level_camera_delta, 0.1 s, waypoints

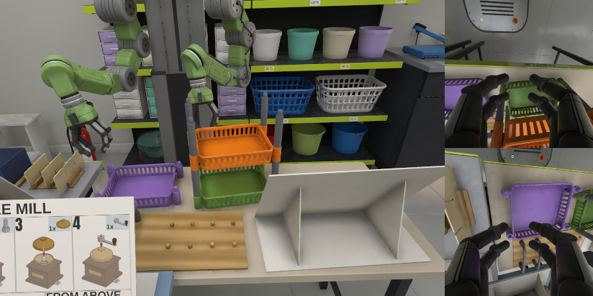R -416 446 798, 25 96 -8, 97 -25 6, 34, tips 18 -25 146, 18 25 146, -18 25 147, -18 -25 147. L -77 465 979, 11 97 -19, 99 -10 7, 33, tips 19 25 146, 18 -25 147, -18 -25 147, -18 25 146. Base. Camera 613, -1 50 87, 100 3 0

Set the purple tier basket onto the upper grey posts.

R500538500500500500501t500500500i500501500m500501500r500500500 L500538500500500500501t500500500i500499500m500500500r500500500 B500500500
